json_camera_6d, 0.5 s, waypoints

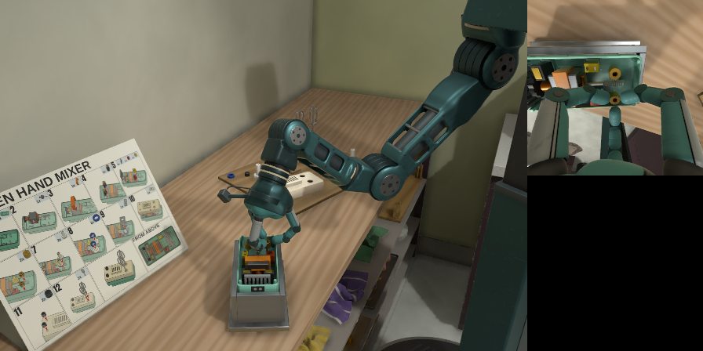R 6 146 1049, -4 85 52, 49 -44 75, 19, tips 0 -17 135, 15 9 136, -17 10 137. Base. Camera 702, -1 -89 -45
{"arm": {"position": [0.006, 0.146, 1.049], "rotation": [-0.870, -0.286, 0.402, 0.492, -0.439, 0.752], "gripper": 0.019, "thumb": [0.000, -0.017, 0.135], "index": [0.015, 0.009, 0.136], "middle": [-0.017, 0.010, 0.137]}, "base": [0.000, 0.000, 0.000]}

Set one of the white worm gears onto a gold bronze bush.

{"arm": {"position": [0.007, 0.042, 1.198], "rotation": [-0.718, -0.356, 0.598, 0.696, -0.344, 0.631], "gripper": 0.025, "thumb": [0.000, -0.021, 0.136], "index": [0.018, 0.011, 0.136], "middle": [-0.018, 0.010, 0.136]}, "base": [0.000, 0.000, 0.000]}
